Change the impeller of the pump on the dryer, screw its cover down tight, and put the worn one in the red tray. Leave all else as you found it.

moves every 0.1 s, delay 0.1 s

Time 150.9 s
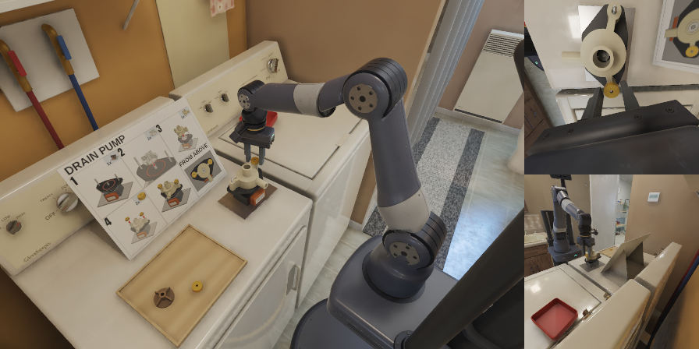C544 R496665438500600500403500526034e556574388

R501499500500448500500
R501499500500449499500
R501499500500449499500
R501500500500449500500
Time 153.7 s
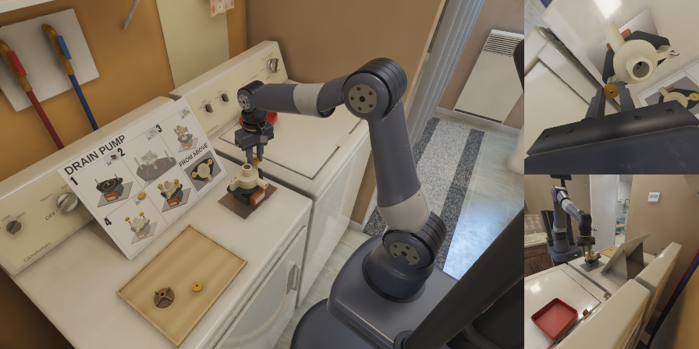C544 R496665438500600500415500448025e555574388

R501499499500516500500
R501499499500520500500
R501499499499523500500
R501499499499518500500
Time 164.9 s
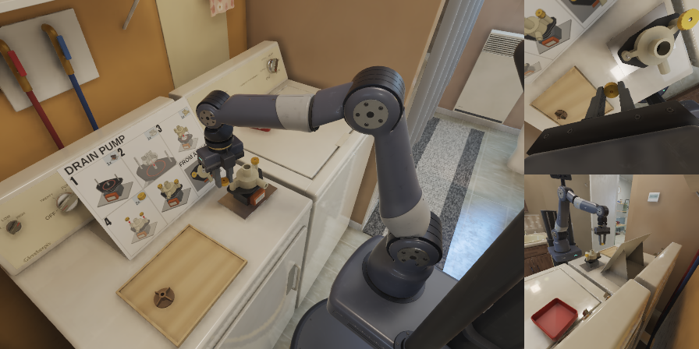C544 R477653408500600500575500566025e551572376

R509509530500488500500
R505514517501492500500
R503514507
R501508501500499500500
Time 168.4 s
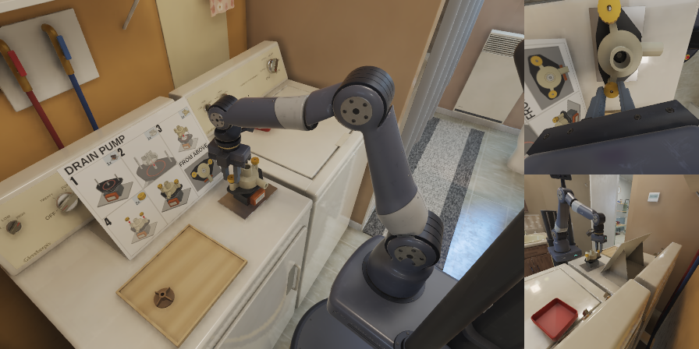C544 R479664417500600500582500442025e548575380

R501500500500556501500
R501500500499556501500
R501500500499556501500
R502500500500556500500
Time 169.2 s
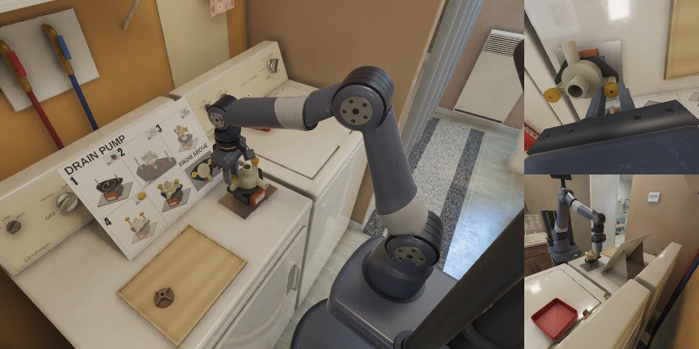C544 R479664417500600500434501425025e549575380

R501500500499556501500
R501500500500555500500
R501500500500555500500
R501500500500555501500
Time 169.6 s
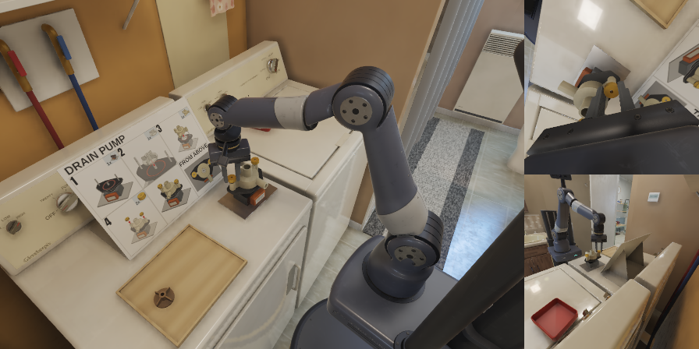C544 R479664417501600500400501498025e548575380

R501500500500555501500
R501500500500556501500
R501500500500556501500
R501500500500555501500
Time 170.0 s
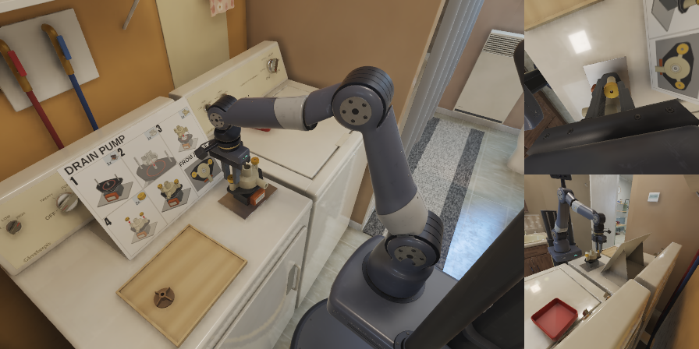C544 R479664417501600500424500565025e548575380

R501500500500555501500
R501500500500556501500
R501500500500552501500
R501500500500532501500
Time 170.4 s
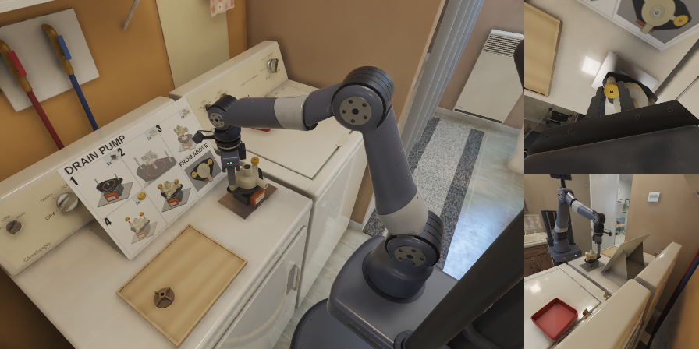C544 R479664417501600500497500600025e548575381

R501500500500512500500
hold
hold
R501500500500499500514
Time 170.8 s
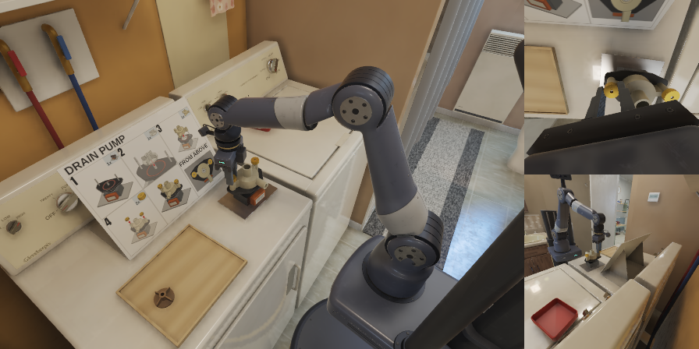C544 R479664417500600500526500597025e548575380

R501500500500494500509
R501499500500475500500
R501499500500456500500
R501499500500446500500
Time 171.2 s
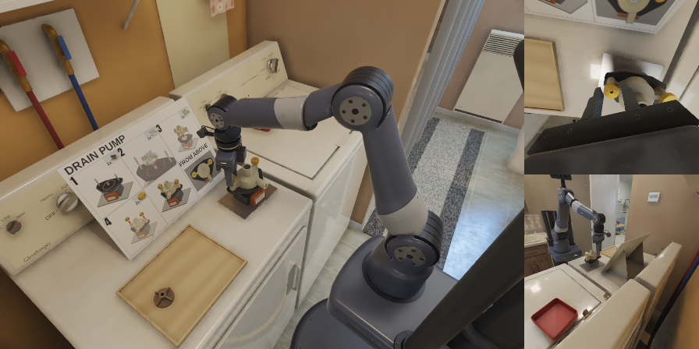C544 R479664417501600500500500600034e548575381

R501499500500445500500
R501499500500445500500
R501499500500445500500
R501499500500445500500
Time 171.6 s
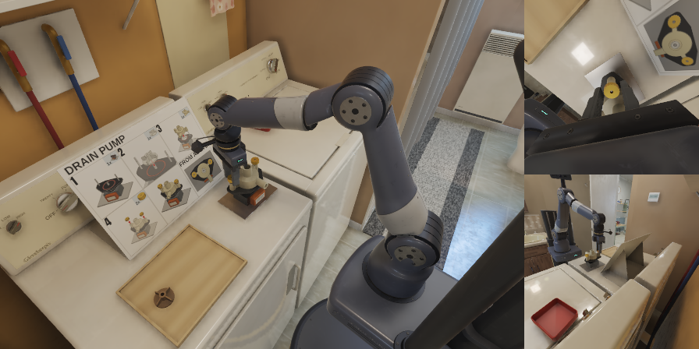C544 R479664417500600500427500568034e548575381

R501499500500445500500
R501499500500445500500
R501499500500445500500
R501499500500445500500
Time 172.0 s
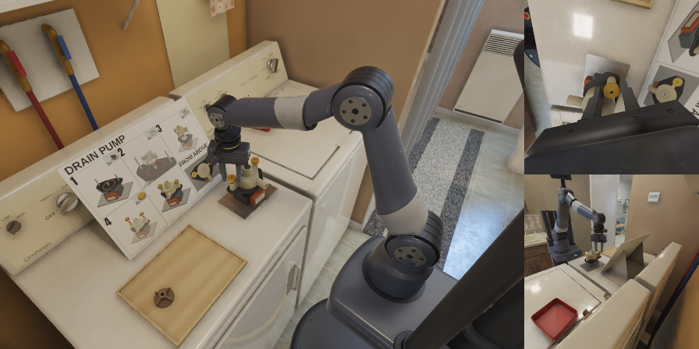C544 R479664417500600500400500503034e548575381

R502500500500445500500
R502500500501445500500
R501499500501445500500
R501499499500445500500
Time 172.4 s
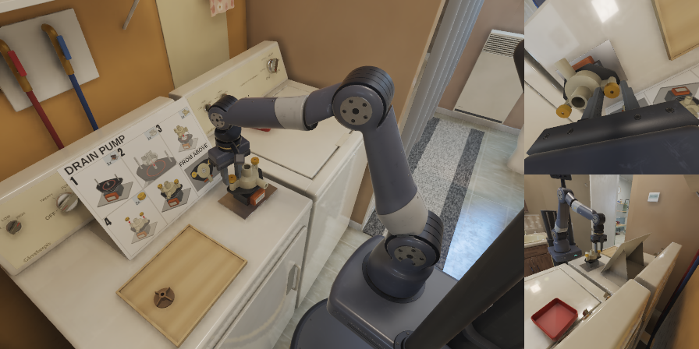C544 R479664417500600500438500421034e549575380

R501499500500445500500
R501499500500445500500
R501499500500444499500
R501500500501444499500
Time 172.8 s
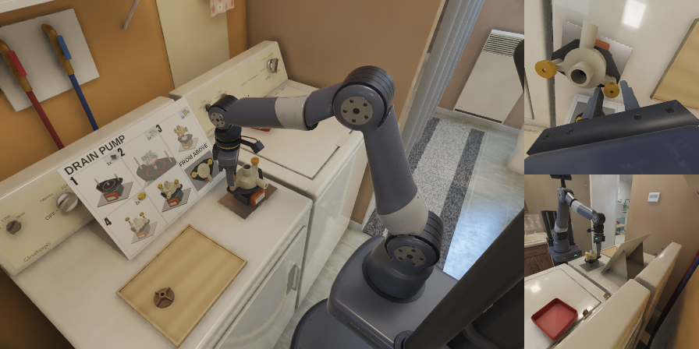C544 R479664417500600500506500400034e549575380

R501500500501444500500
R501499500500446500500
R502499500500445500500
R501499500500445500500
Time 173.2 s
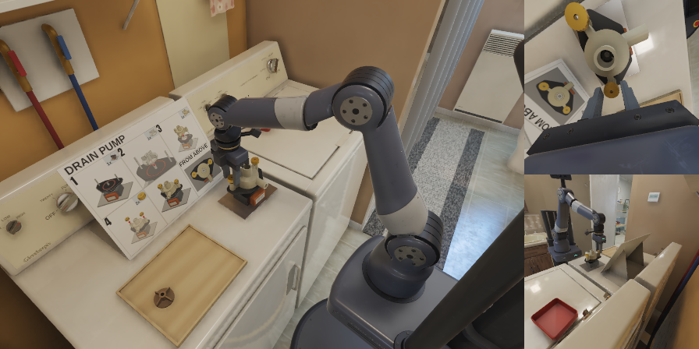C544 R479664417500600500578500437034e548575380

R501499500500445500500
R501499500500445500500
R501499500501444500500
R501499500501444500500
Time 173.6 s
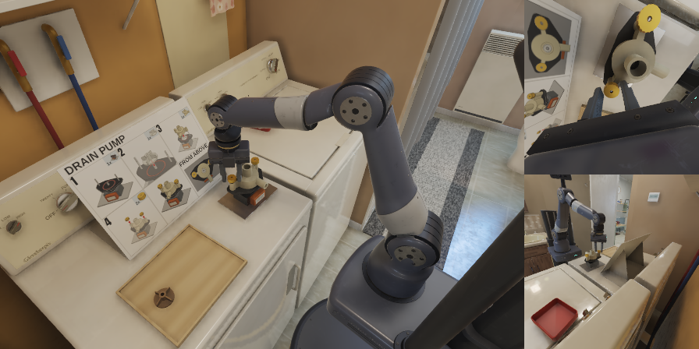C544 R479664417500600500599500514034e548575381

R501499500500449500487
R501499500500468500500
R501500500500492500500
R501500500500521500500
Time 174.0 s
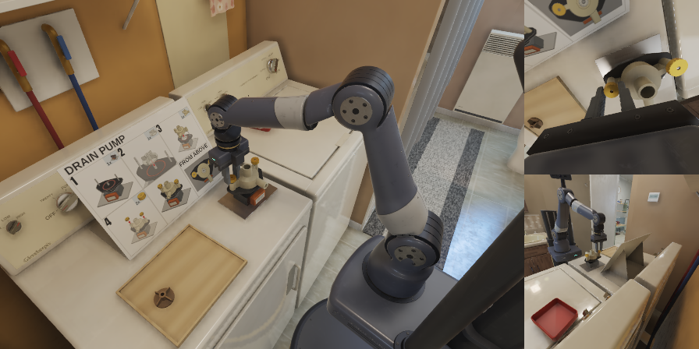C544 R479664417500600500566500575025e548575380

R501500500500544500500
R501500500500554501500
R501500500500556501500
R501500500500556501500
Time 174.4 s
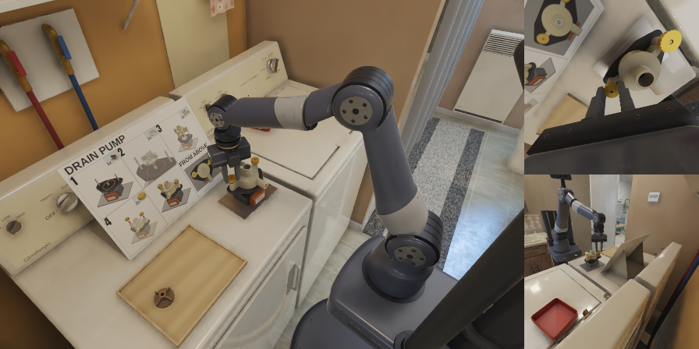C544 R479664417500600500595500531025e549575380

R501500500499555500500
R501500500499555501500
R501500500500555501500
R501500500500556500500
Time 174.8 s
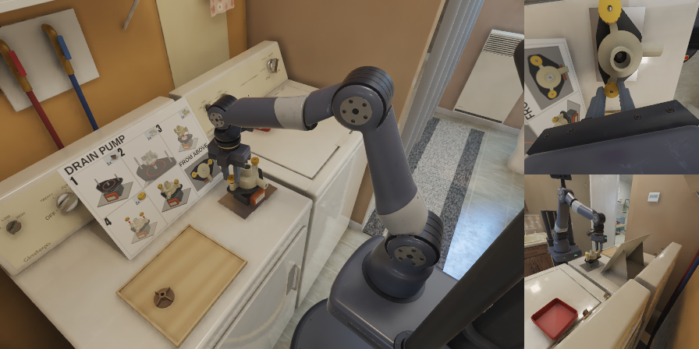C544 R479664417500600500581500442025e549575380

R501500500499555500500
R501500500500555501500
R501500500500556501500
R501500500500556501500
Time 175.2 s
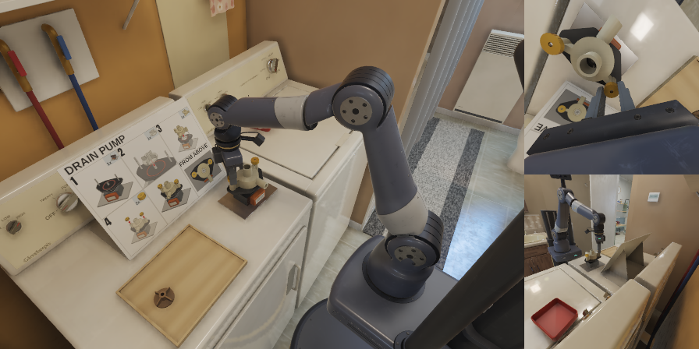C544 R479664417500600500512500401025e549575380

R501500500499555500500
R501500500499555500500
R501500500500556501500
R501500500500555501500
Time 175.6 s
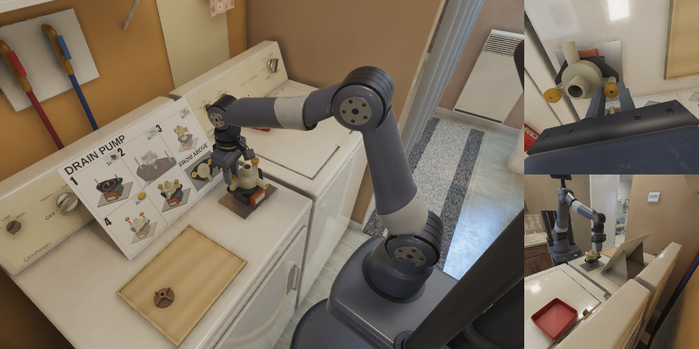C544 R479664417501600500442500418025e548575381

R501500500500555501500
R501500500499556501500
R501500500499555501500
R501500500500555501500
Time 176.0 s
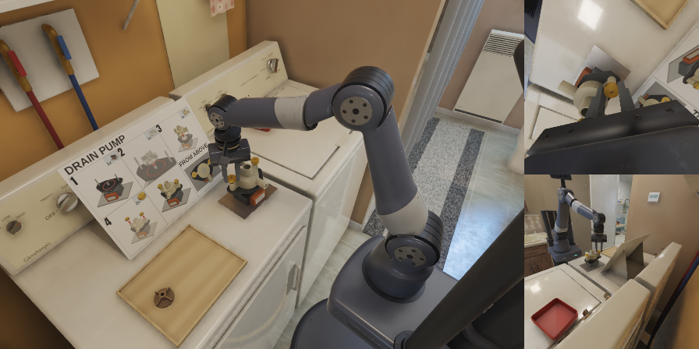C544 R479664417500600500401500487025e549575380

R501500500500556500500
R501500500500556501500
R501500500500556501500
R501500500499555501500
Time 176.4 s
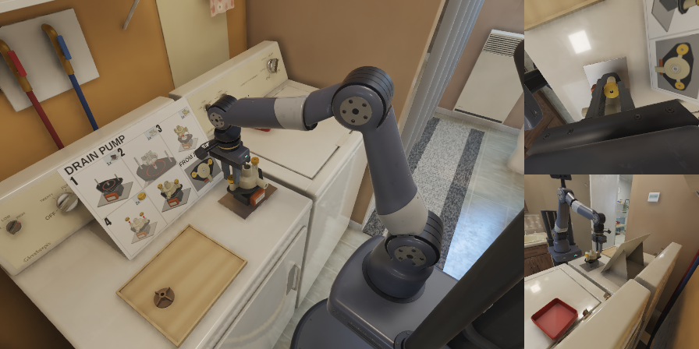C544 R479664417500600500431500572025e548575380

R501500500499556501500
R501499500500556500500
R501499500500551500500
R501499500500531500500
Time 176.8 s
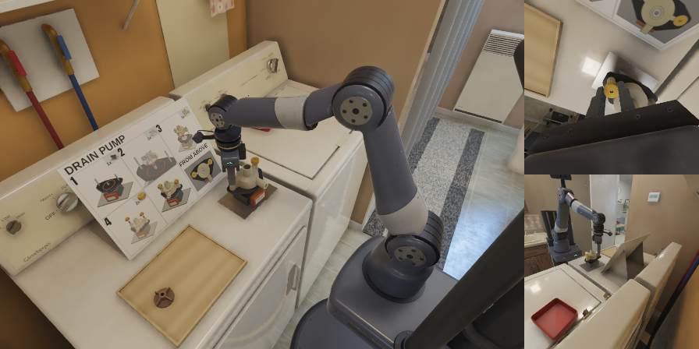C544 R479664417500600500497500600025e548575380

R501499500500511500500
hold
hold
R501499500500499500514
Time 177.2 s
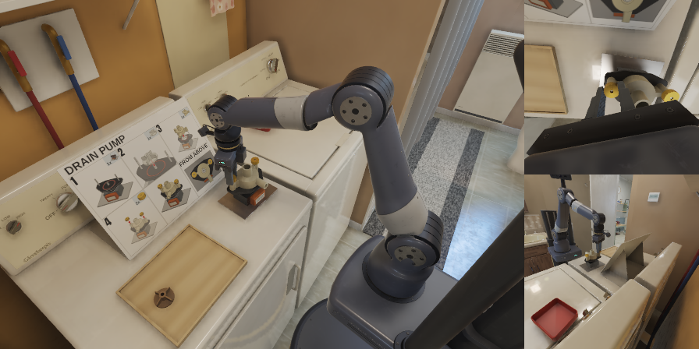C544 R479664417500600500525500597025e548575380

R501499500500495500509
R501499500500476500500
R501500500500456500500
R501500500500446500500
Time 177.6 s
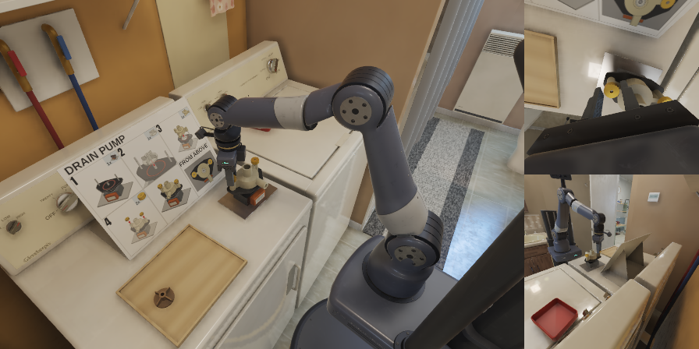C544 R479664417500600500501500600034e548575380

R502499500500444500500
R502499500500444500500
R501499500500445500500
R501500500500445500500
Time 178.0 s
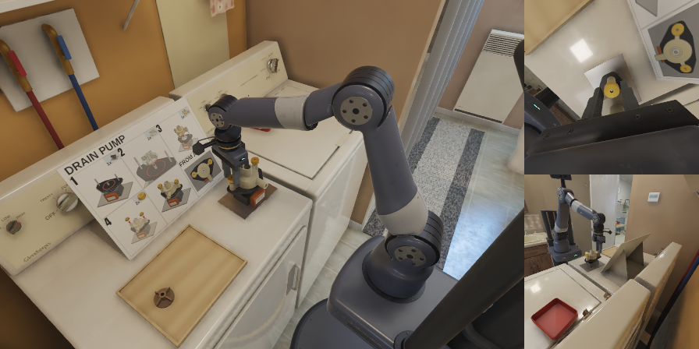C544 R479664417500600500420500559034e548575380

R501500500500445500500
R501499500500444500500
R501499500501445500500
R501499500501446500500
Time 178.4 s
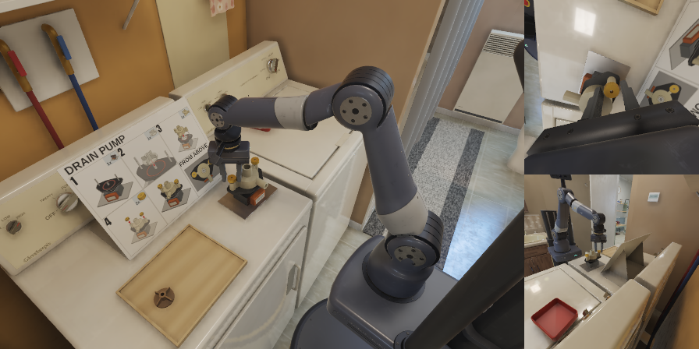C544 R479664417500600500400500491034e548575381

R501499499500445500500
R501499500500445499500
R502500500500444499500
R501500500500445500500
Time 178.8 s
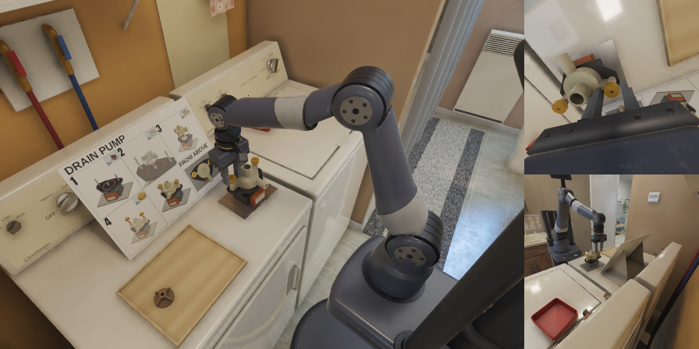C544 R479664417500600500439500421034e548575380

R501499500500445500500
R501499500501445500500
R501499500501444500500
R501499500500445500500
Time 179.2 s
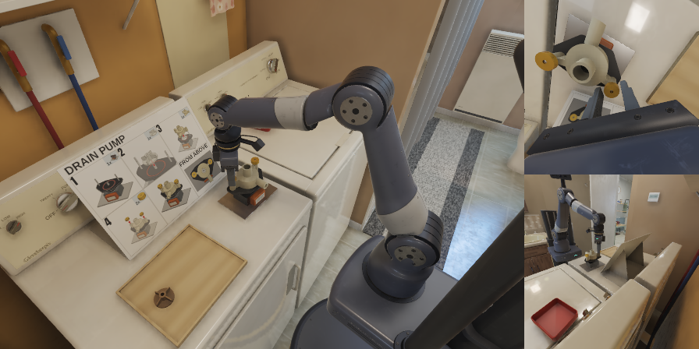C544 R479664417500600500518500402034e548575380

R501499500500445500500
R502500500500445500500
R502500500500444500500
R501499500501445500500
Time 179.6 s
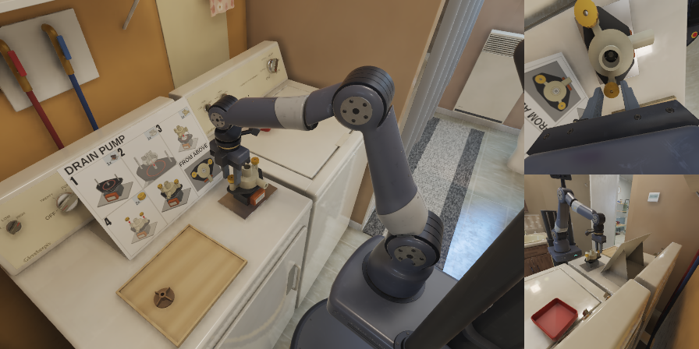C544 R479664417500600500585500447034e549575380

R501499500501445500500
R501499500500445500500
R501500500500445500500
R501499500501445500500
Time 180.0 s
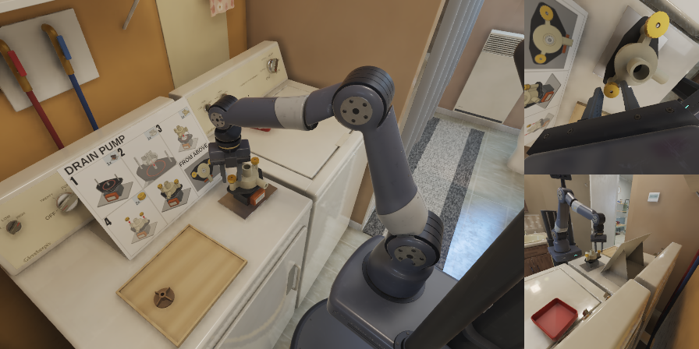C544 R479664417500600500593500535034e549575381

R501499500501448500487
R501499500500468500500
R501500500500492500500
R501499500500521500500
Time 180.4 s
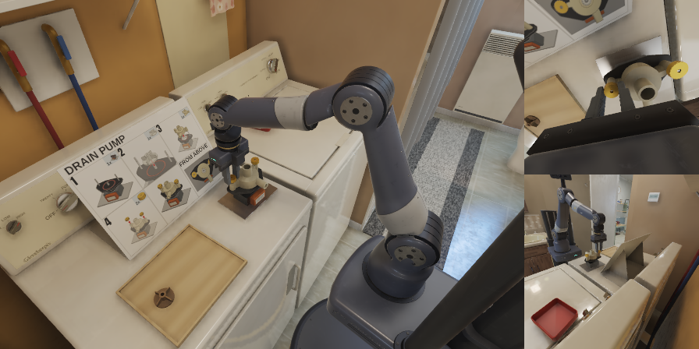C544 R479664417500600500566500576025e549575380

R501500500500544500500
R501500500500554500500
R501499500500556501500
R501500500500556501500
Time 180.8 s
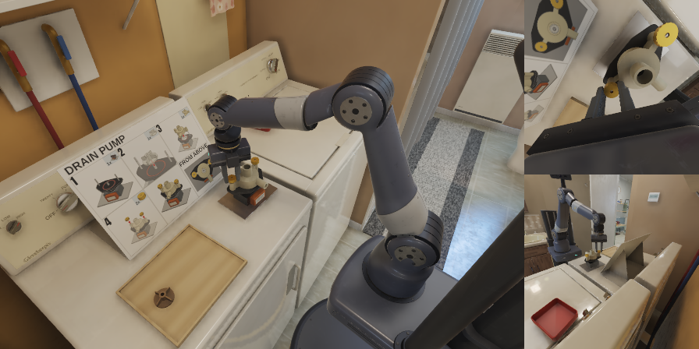C544 R479664417500600500597500522025e548575380

R501500500499556501500
R501500500499555501500
R501499500500555500500
R501499500500556500500
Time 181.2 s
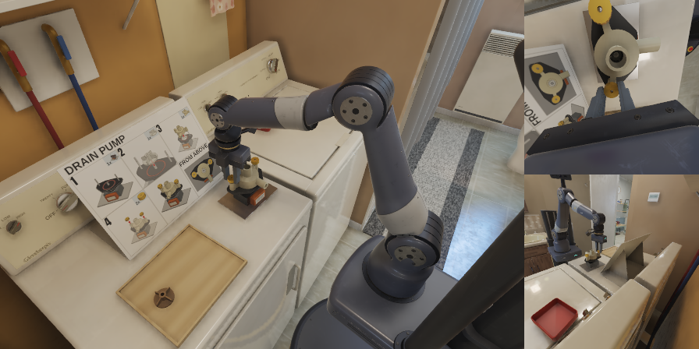C544 R479664417500600500575500434025e548575380

R501500500500556501500
R501499500500555501500
R501499500500555501500
R501499500499556501500
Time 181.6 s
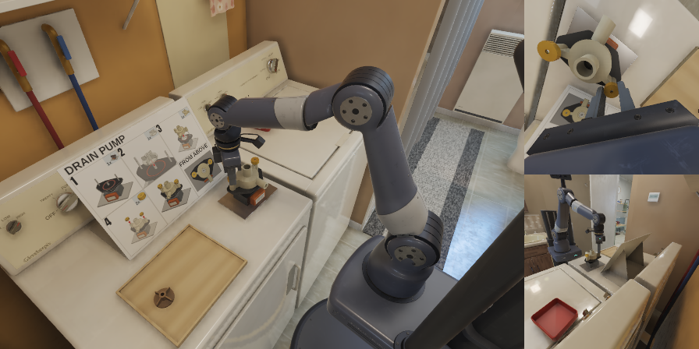C544 R479664417500600500501500400025e548575380

R501499500499555501500
R501499500500555500500
R501499500500556500500
R501499500500555501500
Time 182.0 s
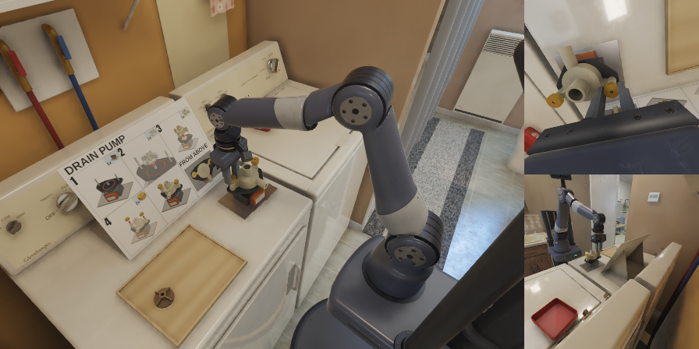C544 R479664417501600500427500432025e548575380

R501499500500555501500
R501499500500555501500
R501499500499556501500
R501499500499556501500
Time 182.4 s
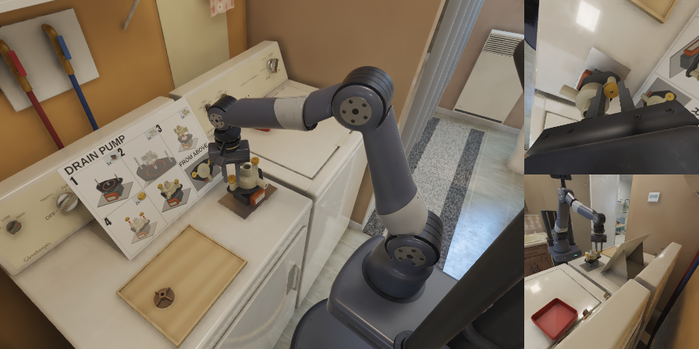C544 R479664417501600500400501508025e548575380

R501499500500556501500
R501499500500555501500
R501499500500555501500
R501499500500556501500
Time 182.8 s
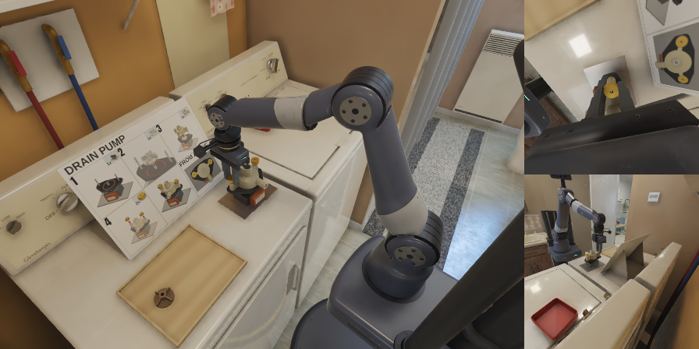C544 R479664417500600500439500579025e548575381

R501500500500555501500
R501500500500556501500
R501500500500552500500
R501500500500533500500
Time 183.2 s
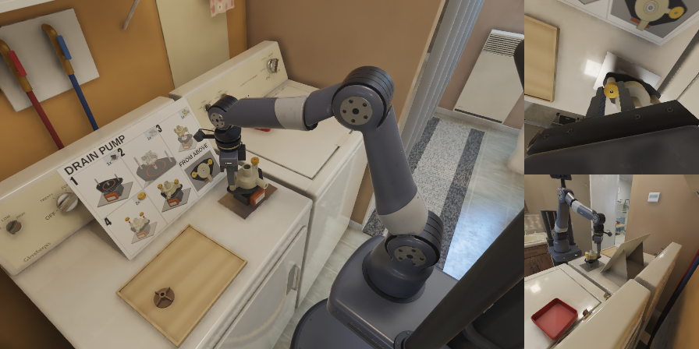C544 R479664417500600500515500599025e548575381

R501500500500512500500
hold
hold
R501499500500499500514
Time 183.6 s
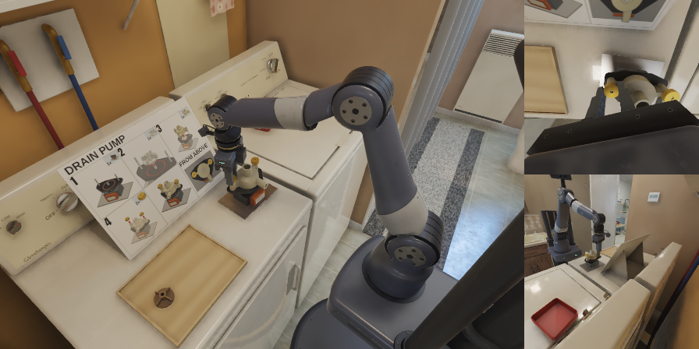C544 R479664417500600500525500597025e548575380

R501499500500494500509
R501500500500476500500
R501500500500456500500
R502499500500447500500
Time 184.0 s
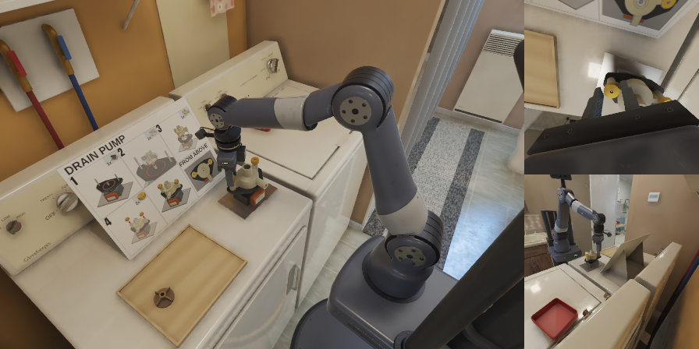C544 R479665417500600500491500600034e548575381

R502499500500444500500
R501499500500444500500
R501499500500444500500
R501499500500445500500
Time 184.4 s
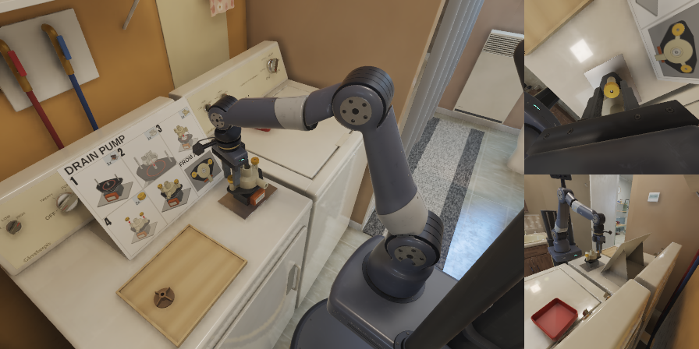C544 R479664417500600500427500568034e548575381

R501499500500445500500
R501500500501445500500
R501500500501446500500
R501499499500446500500
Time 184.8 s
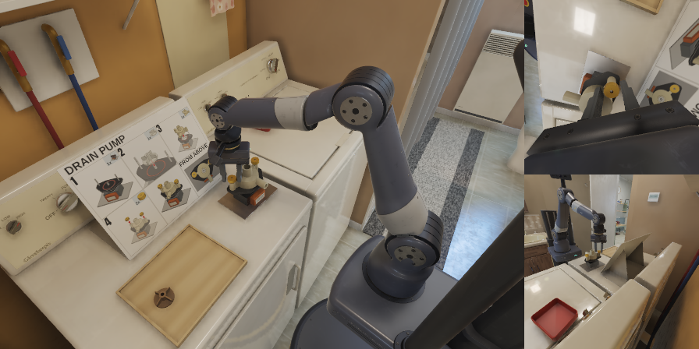C544 R479665417500600500402500482034e549575380

R501499500500444500500
R501499500500445500500
R502499500500444499500
R501499500501445499500
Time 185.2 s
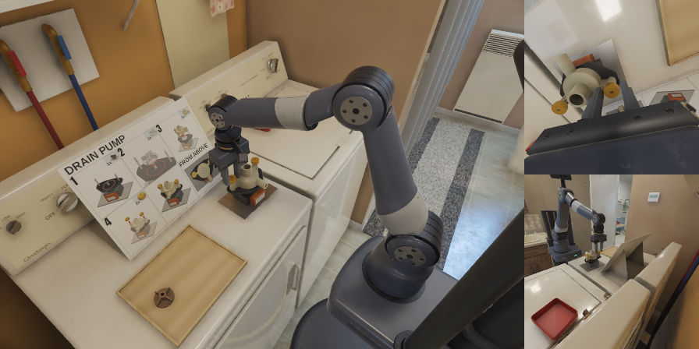C544 R479664417500600500447500415034e548575381

R501500500501445500500
R501500500500445500500
R501499500500444500500
R501499500500444500500
